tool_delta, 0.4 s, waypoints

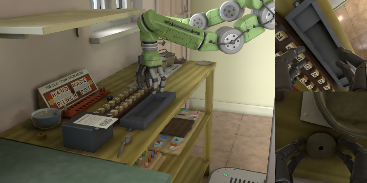R 64 435 1867, 0 100 -1, -14 -1 -99, 79, tips 19 -47 147, 18 48 147, -18 47 147, -18 -48 147. L 40 375 1189, 0 100 0, 52 0 -86, 73, tips 19 45 146, 18 -44 146, -18 -44 146, -18 45 146. Base. Camera 453, -1 31 95, 100 3 0

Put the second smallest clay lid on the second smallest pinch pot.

R500500504500500500490t500502500i500492500m500492500r500507500 L500500500500500500501t500500500i500500500r500500500 B500500500
